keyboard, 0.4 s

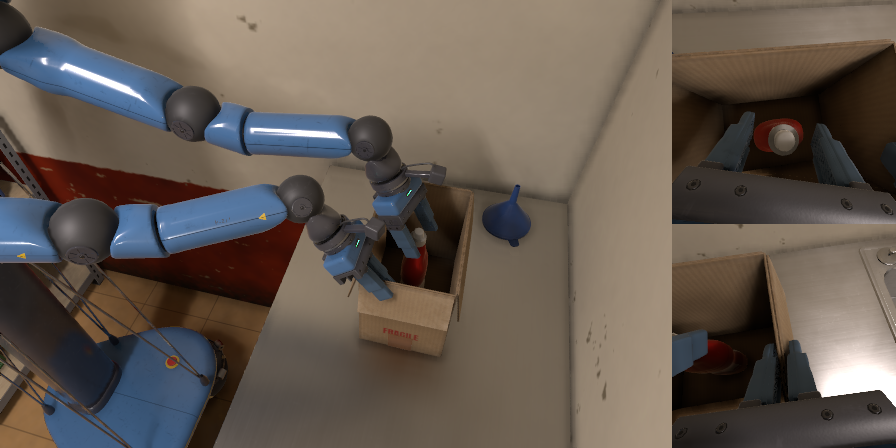R 53 741 476, 59 76 -26, -29 -10 -95, 14. L 127 743 585, 42 87 -27, -54 0 -84, 64. Camera 1865, -3 76 64, 100 4 0

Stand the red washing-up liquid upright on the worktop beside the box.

R> x4 L> f1 x40
